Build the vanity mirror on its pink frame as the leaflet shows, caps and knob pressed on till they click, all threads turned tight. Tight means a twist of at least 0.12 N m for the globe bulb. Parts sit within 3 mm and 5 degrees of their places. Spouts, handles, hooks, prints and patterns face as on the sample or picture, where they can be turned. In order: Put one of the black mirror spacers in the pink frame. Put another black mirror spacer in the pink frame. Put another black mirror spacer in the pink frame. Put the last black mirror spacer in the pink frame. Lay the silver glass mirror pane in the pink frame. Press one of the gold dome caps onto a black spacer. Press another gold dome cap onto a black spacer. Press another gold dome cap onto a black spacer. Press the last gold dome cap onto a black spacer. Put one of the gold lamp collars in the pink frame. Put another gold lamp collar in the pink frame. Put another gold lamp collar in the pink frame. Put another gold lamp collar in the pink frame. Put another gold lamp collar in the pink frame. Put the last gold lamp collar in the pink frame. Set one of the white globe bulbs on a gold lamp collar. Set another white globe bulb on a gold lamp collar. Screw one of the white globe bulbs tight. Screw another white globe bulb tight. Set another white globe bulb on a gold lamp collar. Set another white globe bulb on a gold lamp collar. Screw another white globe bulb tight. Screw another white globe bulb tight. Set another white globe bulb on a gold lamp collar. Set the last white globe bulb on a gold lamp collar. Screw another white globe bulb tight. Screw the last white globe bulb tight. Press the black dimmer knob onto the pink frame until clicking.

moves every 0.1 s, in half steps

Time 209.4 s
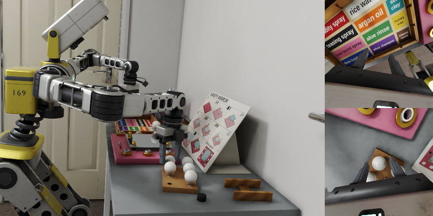C511 R514599512500600500575500566057e466542458 L461582649499600500452500413058e400522686

R500510500
R500504500
hold
hold
R500500500500500500477
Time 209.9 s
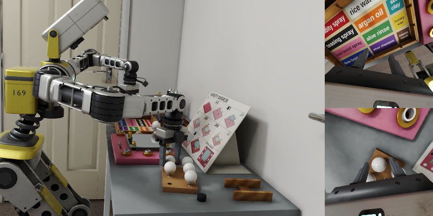C511 R514600512500600500575500566057e466542458 L461582649499600500452500413058e400522686

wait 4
R500500500500500500497
hold
hold
R500478500 L511498486500494500494
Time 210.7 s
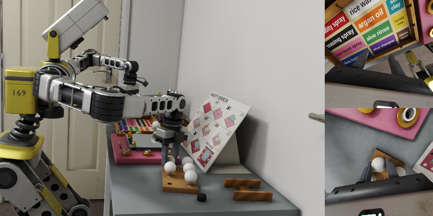C511 R514600512500600500575500566037e466542458 L461582649499600500452500413058e400522686

R500456503500498500500 L528496467500486500500
R500438510500488500500 L547496447500476500500
R500434523500476500500 L561494433500468500500
R499444547500468500500 L568492425499464498500e589462451
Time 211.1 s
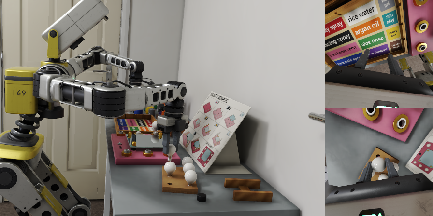C511 R514588515501600500569500573037e467538459 L470580638499600500467500406052e413517681

R498460568500464503500 L570492421499462498500
R497478582498462501500 L570494421500462500500
R498490587500462500500 L570494421500464500500
R498498581500466500500 L569492424500464497500
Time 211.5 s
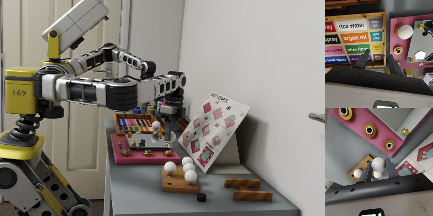C511 R513583531500600500546501589037e475536471 L485579621499600500494500400052e432511667

R498504568502472499500 L566494426500464497500
R498516542502482499500 L557496436500470500500
R499524518500492500500 L544502449500478500500
R499520506 L526514471499486498500e523500468
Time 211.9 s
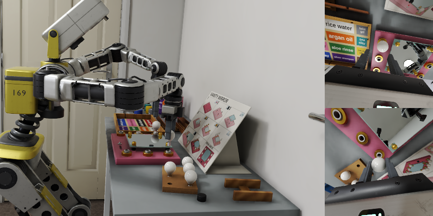C511 R513585541500600500532500595037e478537479 L497578607499600501517501401052e444510653

R500514503 L511524488499494498500
R500508500 L504518499
R500506500 L500510500
hold
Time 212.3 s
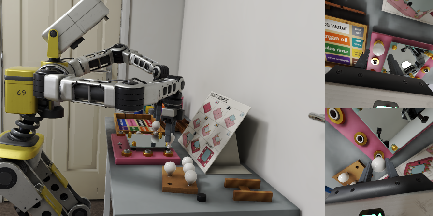C511 R513587542500600500532500595037e478538479 L499582605500600500519500402052e446511651

L498502501
R500500500
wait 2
R502504499 L501504502
R502506499 L504510505
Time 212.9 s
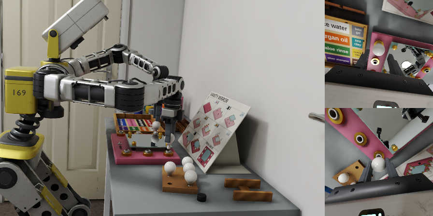C511 R513588542500600500532500595037e478538479 L499582606500600500519500402052e446511651

R500510500 L503518503
R500512500 L501522502
R500514500 L500522500
R500514500 L500522500
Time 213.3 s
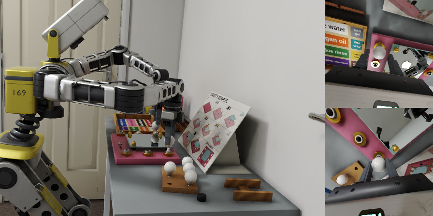C511 R513590541500600500532500595037e478540479 L499586606500600500519500402052e446513652

R500512500 L500524500
L500522500
R500502500 L502516499
L500510500
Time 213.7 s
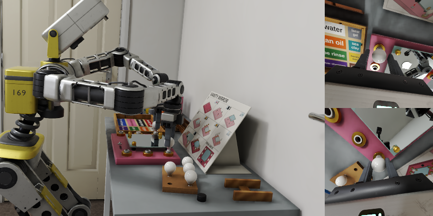C511 R513592541500600500532500595037e478540479 L499591606500600500519500402052e447516651

L500504500
hold
hold
hold
R500504500500524500500 L500500500500518500484
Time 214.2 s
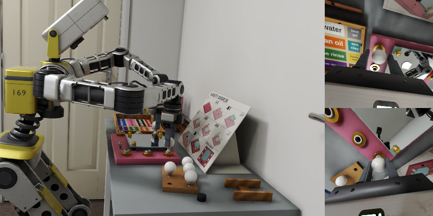C511 R513592541500600500532500595037e478540479 L499592606500600500519500402052e447516651

R500504500500552500500e499494498 L500500500500542500500e498502501
R500504500500580500500 L500500500500566500500
R500504500500602500500 L500500500500584500497
R500504500500612500500 L500500500500592500500
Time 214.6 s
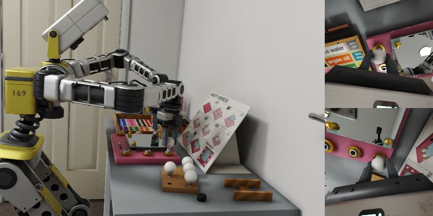C511 R513592541500600500583500556037e478539479 L499592606500600500466500406036e447517652

R500504500500612500500 L500500500500594500500
R500502500500612500500 L500500500500594500496
R500502500500612500500 L500500500500594500509
R500502500500612500500 L500500500500594500500
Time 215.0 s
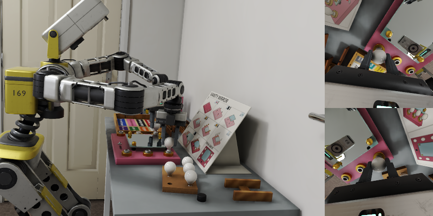C511 R513592541500600500597500476037e478540479 L499592606500600500413500450037e448521653

R500502500500612500500 L500500500500592500500e500504503
R500502500500612500500 L500500500498592501500
R500502500500612500500 L500500500500594500500
R500502500500612500500 L500500500500594500500
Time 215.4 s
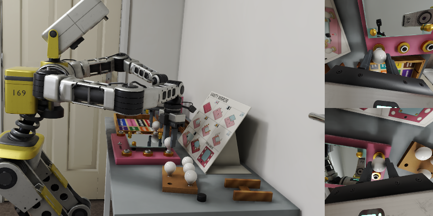C511 R513592541500600500547500412037e478541478 L499592606500600500402500518037e448523654

R500502500500610500500 L500500500501594502500
R500502500500610500500e501494502 L500500500500594500500
R500502500500612500500 L500500500498594501500
R500502500500612500500 L500500500500594503500
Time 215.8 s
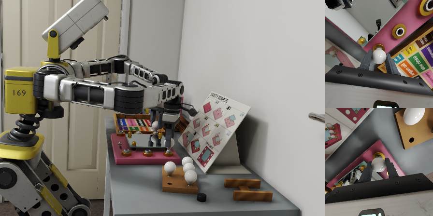C511 R513592541500600500467500406037e478540478 L499592606500600500436500577037e448525655

R500502500500610500500 L500500500500594500500e502502499
R500502500500610500500 L500500500500594500500
R500502500500612500500 L500502500500594500500
R500502500498612501500 L500500500500594500500
